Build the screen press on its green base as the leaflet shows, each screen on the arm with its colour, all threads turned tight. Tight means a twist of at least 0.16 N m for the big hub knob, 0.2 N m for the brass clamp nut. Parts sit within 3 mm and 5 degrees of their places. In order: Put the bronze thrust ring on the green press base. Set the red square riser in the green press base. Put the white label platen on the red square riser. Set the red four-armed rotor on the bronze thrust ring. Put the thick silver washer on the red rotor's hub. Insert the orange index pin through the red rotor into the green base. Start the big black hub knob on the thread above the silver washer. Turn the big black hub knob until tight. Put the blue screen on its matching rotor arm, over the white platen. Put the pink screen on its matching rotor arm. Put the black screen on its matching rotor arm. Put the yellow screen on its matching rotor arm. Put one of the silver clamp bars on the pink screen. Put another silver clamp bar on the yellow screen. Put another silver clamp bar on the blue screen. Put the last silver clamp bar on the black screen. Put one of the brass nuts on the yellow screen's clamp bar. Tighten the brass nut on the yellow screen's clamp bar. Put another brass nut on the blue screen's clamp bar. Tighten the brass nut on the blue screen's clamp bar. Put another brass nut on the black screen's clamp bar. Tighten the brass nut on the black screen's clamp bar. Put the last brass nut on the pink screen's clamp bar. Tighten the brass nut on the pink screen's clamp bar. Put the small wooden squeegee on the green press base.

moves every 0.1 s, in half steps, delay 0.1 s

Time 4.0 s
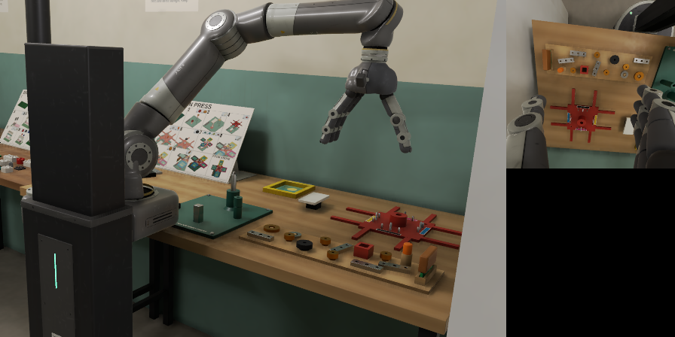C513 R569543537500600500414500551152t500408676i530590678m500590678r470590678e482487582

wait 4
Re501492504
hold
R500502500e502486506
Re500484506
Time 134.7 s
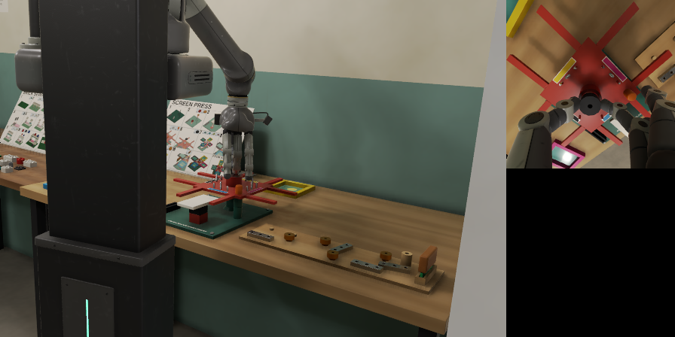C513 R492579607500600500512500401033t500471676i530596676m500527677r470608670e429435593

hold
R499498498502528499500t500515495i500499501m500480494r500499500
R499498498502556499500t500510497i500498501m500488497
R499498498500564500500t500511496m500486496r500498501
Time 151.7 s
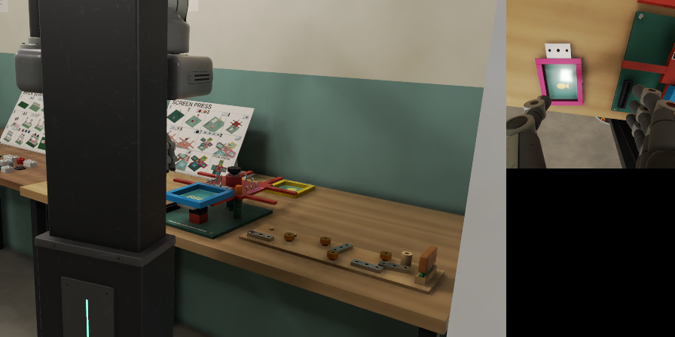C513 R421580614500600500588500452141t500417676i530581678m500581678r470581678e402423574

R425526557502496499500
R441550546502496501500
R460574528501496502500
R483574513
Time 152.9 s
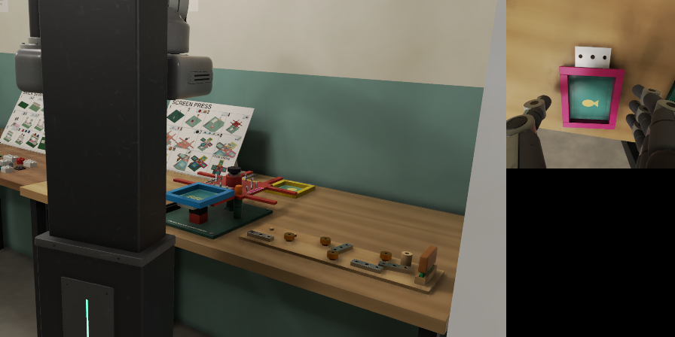C513 R405600626500600500590500456141t500417676i530581678m500581678r470581678e390445578

R502544501
R500532500
R502516499
hold
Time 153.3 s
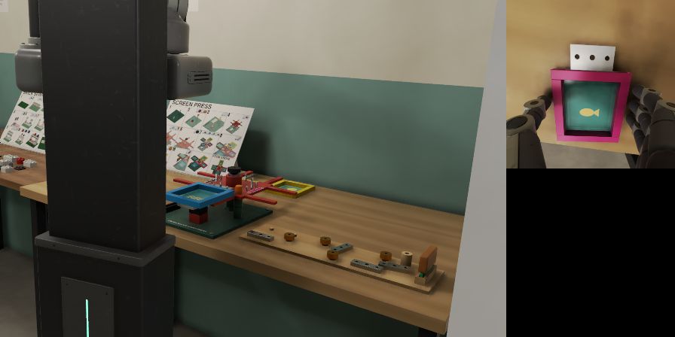C513 R405609626501600500590499456141t500417676i530581678m500581678r470581678e390453581

hold
Rt500506500i500496500m500496500r500497500
Rt500507500i500489500m500489500r500489500
Rt500505500
Ri500495500m500496500r500496500
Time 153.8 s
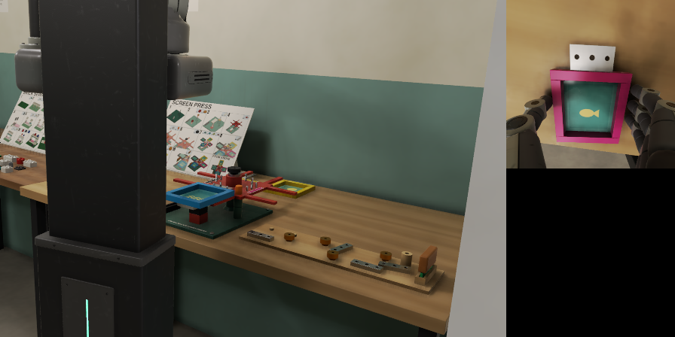C513 R406609626501600500590499456131t500421676i530576678m500576678r470577679e390453581

Rt500501501i500499500r500501500
Rt500510503i500496501m500496501r500497501
Rt500518503i500492501m500492501r500491501
Rt500521503i500490502m500490502r500490502
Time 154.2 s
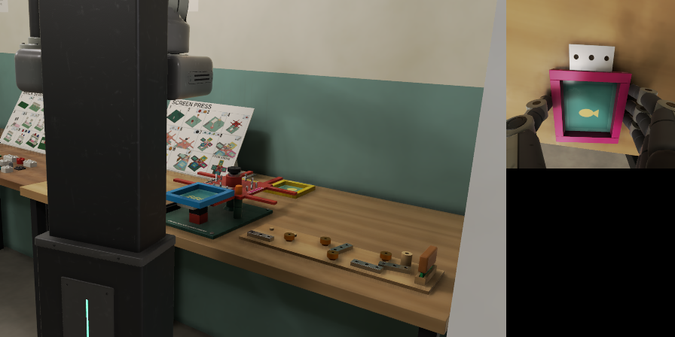C513 R405609626500600500590500456127t500422676i530572678m500572678r470573678e391453581

Rt500521502i500487501m500487501r500488501
R502496499t500522502
R500492500r500488501
R500484500
R500480500
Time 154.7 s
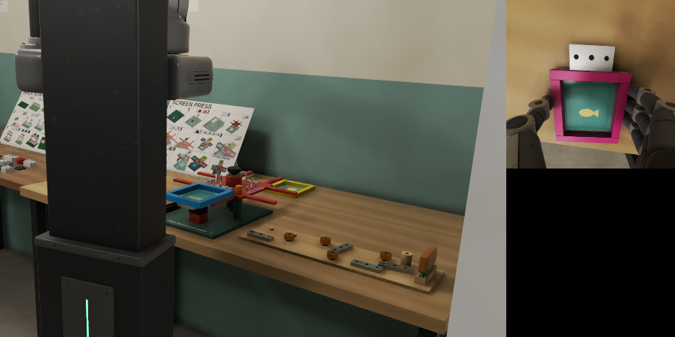C513 R405608626500600500590500456124t500423677i530571678m500571678r470571679e391452581

R500478500
R499476498
R500484500
R502494499
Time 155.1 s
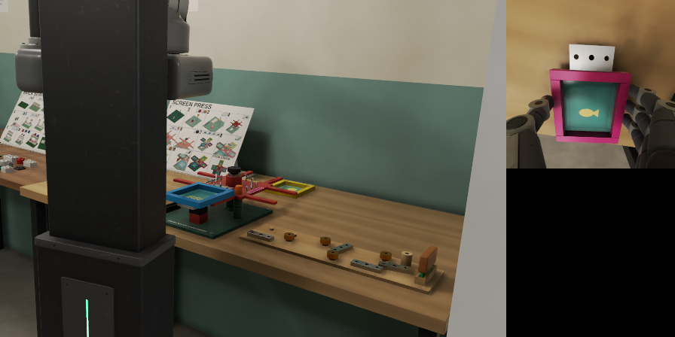C513 R405603626500600500590500456124t500423677i530571678m500571678r470571679e390448579

hold
hold
R500462500500492500500
R502424499500482500500
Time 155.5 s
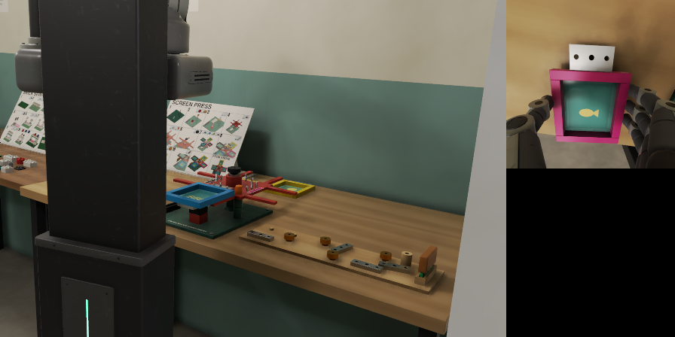C513 R406602626501600500590499457124t500423677i530571678m500571678r470571679e390448579

R510402497501476502500
R524402491500474500500
R549416484500472500500
R572436475498472501500e552432491
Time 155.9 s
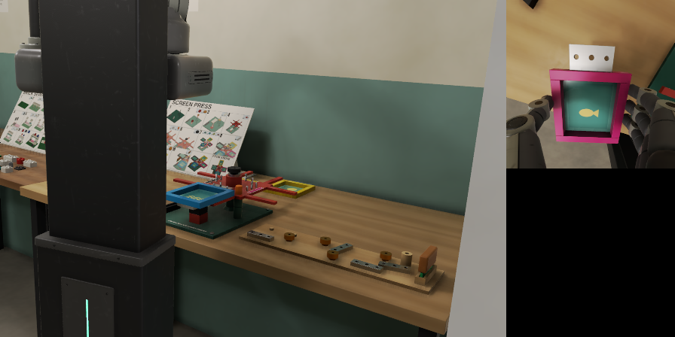C513 R409581625500600501597500475124t500423677i530571678m500571678r470571679e394431574

R591458469498472501500
R599474467498472499500
R601484467498472499500
R601486467500472500500
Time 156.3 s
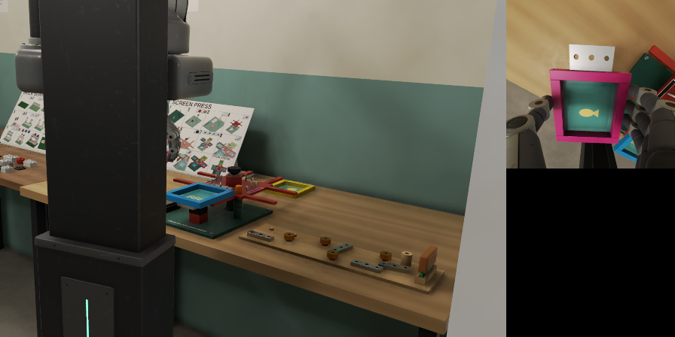C513 R429573618500600501600500497124t500423677i530571678m500571678r470571679e408418574

R601486467500472500500
R600484465498472501500
R600486465498474501500
R600486465500474500500
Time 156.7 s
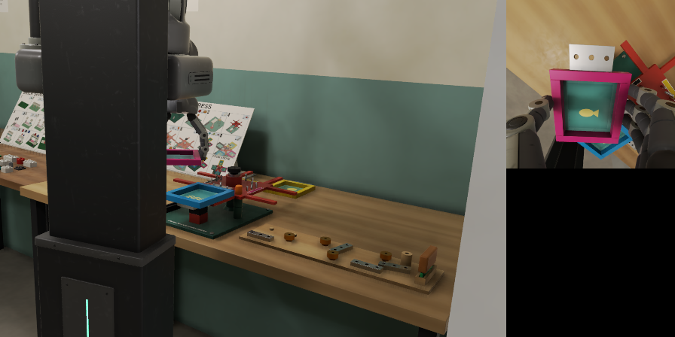C513 R452570611500600500598500519124t500423677i530571678m500571678r470571679e429411578

R600486465500472500500t500521502
R600486465498472501500
R601486467498474499500
R601486467499474498500
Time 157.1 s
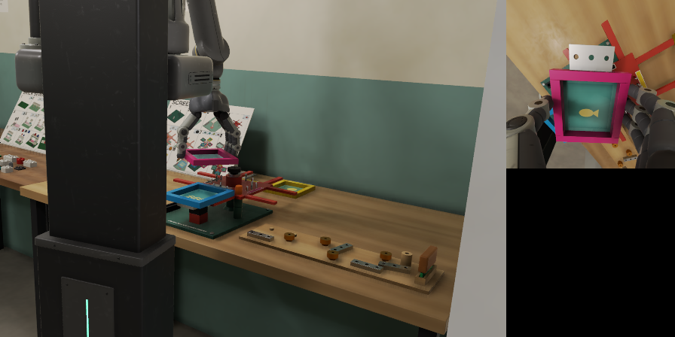C513 R474567604499600500592500540124t500423676i530570678m500571678r470571679e450406576

R600486465500472500500
R600486465500472500500
R601486467500474500500t500520502i500489501m500490501r500490501
R599486467498474501500
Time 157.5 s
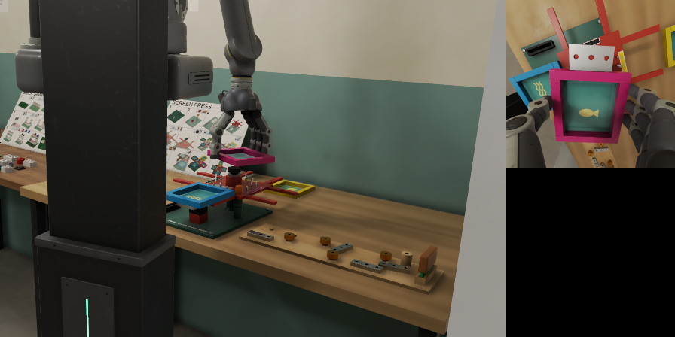C513 R497565596500600500581500559124t500423676i530570678m500570678r470571679e468404571

R598496465498472499500t500519502i500490501
R595514468499472498500
R572546475500474500500r500491501
R547570484500476500500t500518502
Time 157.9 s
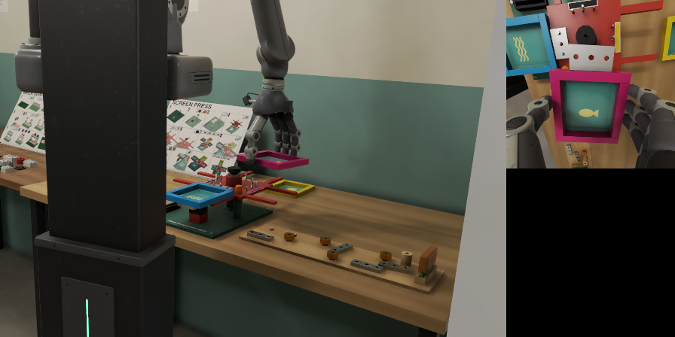C513 R518566590500600500566500575125t500423676i530570678m500571678r470571679e484405566

R521568494500482500500
R504550499502488499500
R498526499
hold
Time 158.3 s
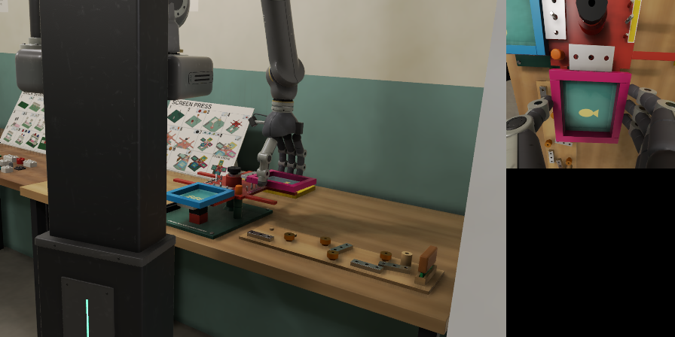C513 R522580588499600500556501583125t500423676i530570678m500570678r470571679e497416569

hold
hold
hold
R498502501499500498500
R498508499499498498500t500517502i500491501m500491501
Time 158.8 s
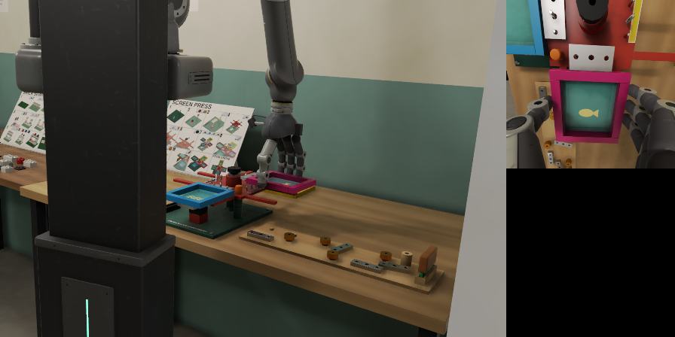C513 R522580588500600500556500583125t500423676i530570678m500570678r470571679e497417569

R498510499
R500510500t500518502r500492501
R500508500
R500510500
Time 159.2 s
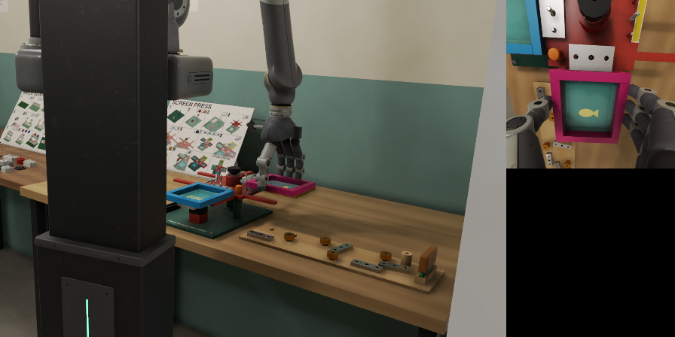C513 R522582588500600500555500583125t500423676i530570678m500571678r470571679e498419570

R500510500
R500510500
R500510500
R498510501
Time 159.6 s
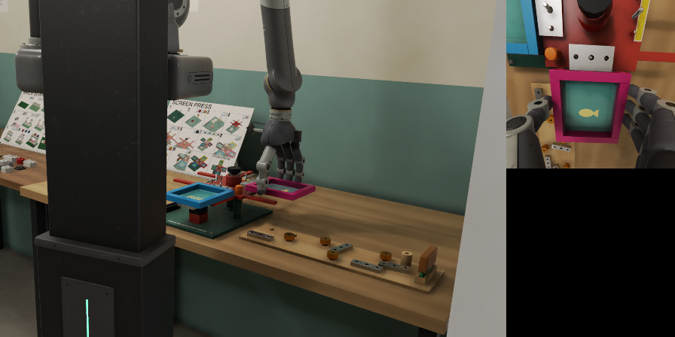C513 R522585588500600500555500583125t500423676i530570678m500571678r470571679e499421571

R498510499
R499510498
R500508500
R500508500
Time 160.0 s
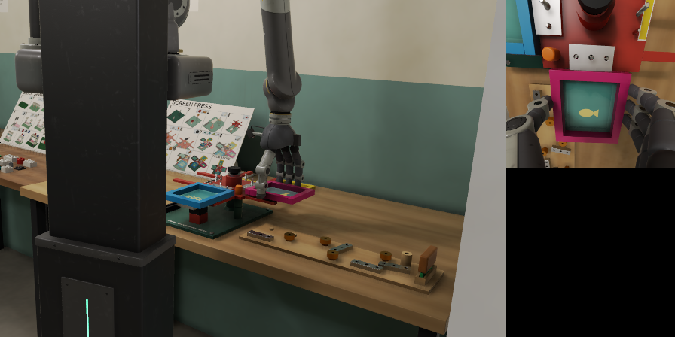C513 R521587588500600500555500583125t500423676i530570678m500571678r470571679e500423572

hold
R500500500500502500500
hold
hold
